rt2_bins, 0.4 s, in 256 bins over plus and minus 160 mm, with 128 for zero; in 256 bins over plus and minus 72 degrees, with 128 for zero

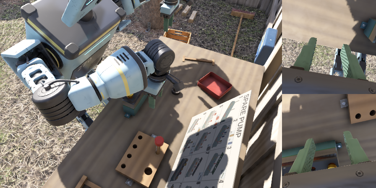R 521 -100 180, 0 0 -100, 8 -100 0, 50. L 355 307 206, 0 0 -100, 7 -100 0, 43. Base. Camera 735 -527 784, -35 53 -77, 84 54 -1

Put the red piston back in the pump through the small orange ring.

0 172 68 124 128 128 128 139 128 128 128 128 128 128 155 128 128 128
